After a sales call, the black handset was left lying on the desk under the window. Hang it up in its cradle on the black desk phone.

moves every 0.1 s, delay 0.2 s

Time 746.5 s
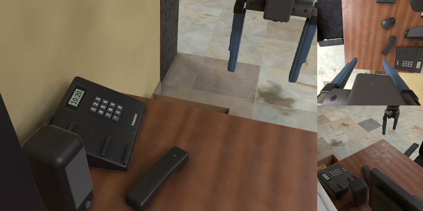C541 R545582361500600500405500530080e616538376

hold
R496505501500501500500
R491513503499502501500
R483523505498504501500
R476533507497505501500
R472539508497506501500e482515495
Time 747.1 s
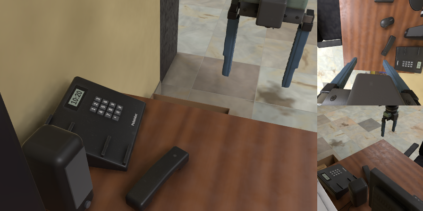C541 R541588362499600499406500533080e614541374

R470541508497507502500e481516496
R470542508497507502500e479518497
R470543509497507502500e478521497
R470542509497507502500e478520499
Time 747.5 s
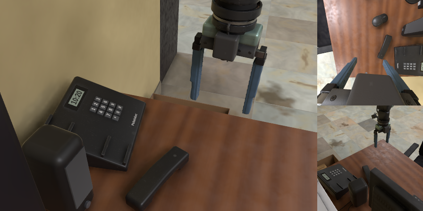C541 R527608366497600494410500544080e605548373

R471543508497507502500e479521500
R473543507497507502500e479523501
R474544506497507502500e478521503
R476544505497506502500
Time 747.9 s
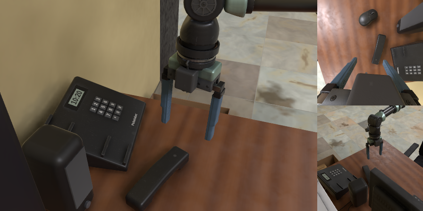C541 R516625369494599491415500552080e595558373

R479543504497506502500
R486536503497505502500
R492526501498504501500
R497514500499502501500
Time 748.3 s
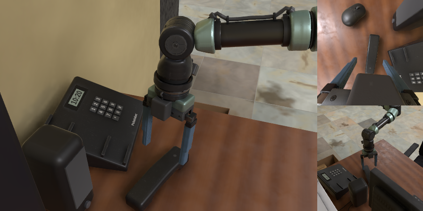C541 R507643371491599487420500560080e587568375

R499505500
hold
hold
R500501500500500500492
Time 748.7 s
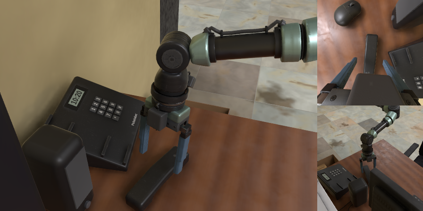C541 R506647371490598486421500561080e586570375

R500509500
R499518499500500500494e497506501
R498524499
R499526499
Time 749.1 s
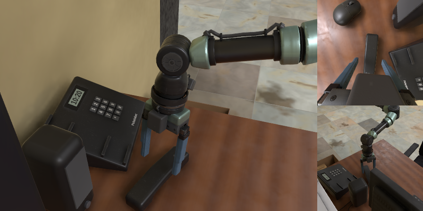C541 R506651371490598486421500561066e586572375

R499523498
R499517498
R500508500
R500502501
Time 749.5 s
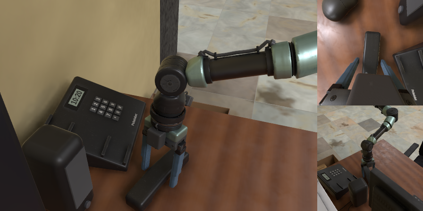C541 R505661370490599486421500561066e584577376

R500500500
hold
R500500500500500500460
R500500500500500500460
R500500500500500500460
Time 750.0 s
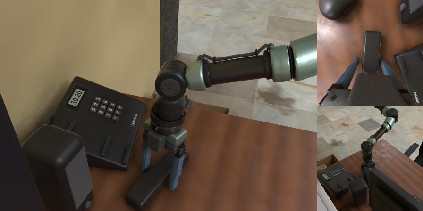C541 R505661370490598486421500561064e584578376

R500500500500500500460
R500500500500500500490
R500500500500500500490
R500500500500500500490
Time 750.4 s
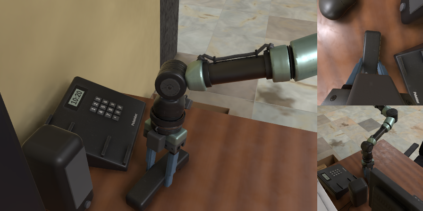C541 R505661370490598486421500561039e584578376

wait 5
R500492500500501500500
R499483500500503501500
R497477501499508502500e504486497
R495476502499513502500e503484497
R490476505500516502500
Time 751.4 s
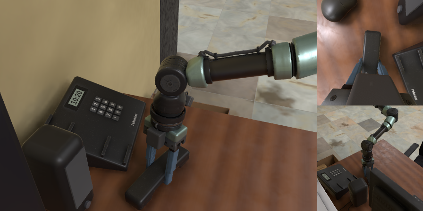C541 R505657370488598486423500564039e586574375

R485478507500517502500
R482480508499517502500
R480483509499517502500
R478485510499516502500
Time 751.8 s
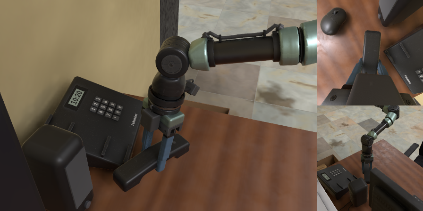C541 R500647373482598489441498581039e585570376

R477487511499516503500
R477489511499517503500e487498507
R476490511499517503500e485498508
R476492512499517503500
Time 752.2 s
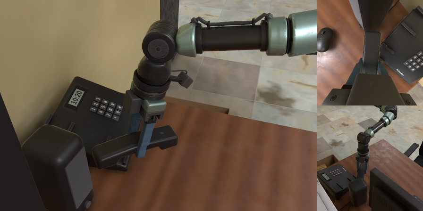C541 R490641377476597493463498593039e579570379

R476493512499517502500
R476494512499517502500
R475496512499517503500
R477499511499516503500
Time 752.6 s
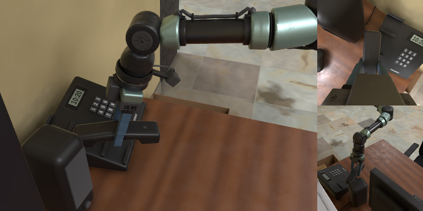C541 R479637383472596499489498599039e571571384

R479500510499514502500
R484502508499511502500
R490502505499507501500
R496501502499503501500
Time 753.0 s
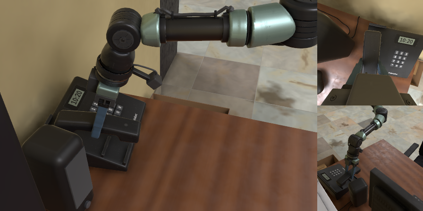C541 R470637387469595504512499599039e564573390

hold
hold
hold
R496506501500501500500
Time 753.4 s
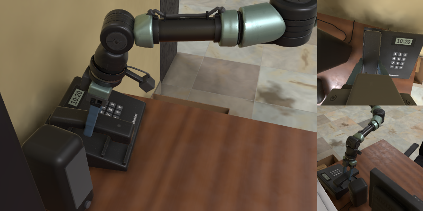C541 R468638388468595505516500599039e563574391

R492512501
R492510502
R494505501500500501500
R496505500501500504500
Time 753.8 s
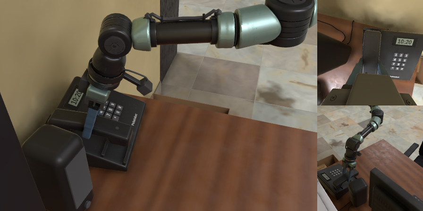C541 R466641389469595505517500599039e560576395

R498507500501500507500
R499508500501500508500
R500508500502500507500
R501507500502500507500
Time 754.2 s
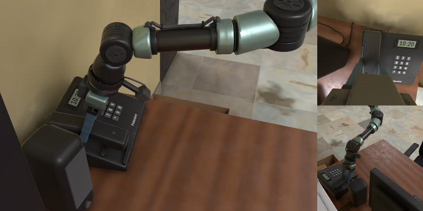C541 R464644389462592506517501599039e564579391

R500506500501500507500
R499505501501500506500
R499504501501500504500
R500502500
